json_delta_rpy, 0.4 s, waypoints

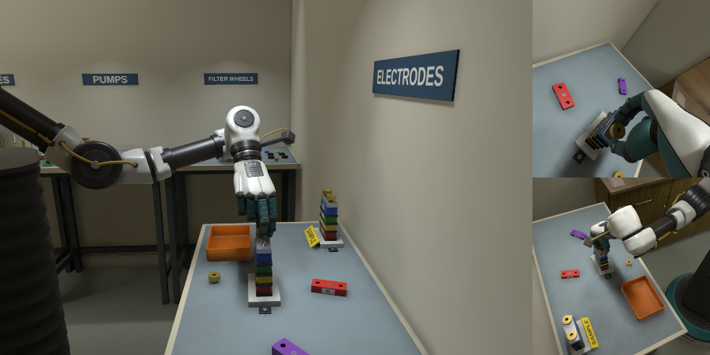R 504 -514 137, 1 0 -100, -31 -95 -1, 28, tips 15 25 124, 23 68 126, 6 68 125, -10 42 62, -22 40 56. Base. Camera 110 -1108 432, 54 80 -26, 83 -56 0

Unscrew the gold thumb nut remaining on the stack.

{"arm": {"position": {"x": -0.8, "y": 0.4, "z": 0.7}, "rotation": {"roll": 0.0, "pitch": 0.5, "yaw": -20.2}, "thumb": {"thumb_x": 0.2, "thumb_y": 0.6, "thumb_z": -0.1}, "index": {"index_x": 0.0, "index_y": 0.1, "index_z": 0.0}, "middle": {"middle_x": 0.0, "middle_y": 1.0, "middle_z": 0.0}, "ring": {"ring_x": 0.0, "ring_y": -0.3, "ring_z": 1.0}, "little": {"little_x": 0.5, "little_y": 0.0, "little_z": 1.9}}, "base": {"forward": -0.2, "left": 0.7, "turn_left": 0.0}}
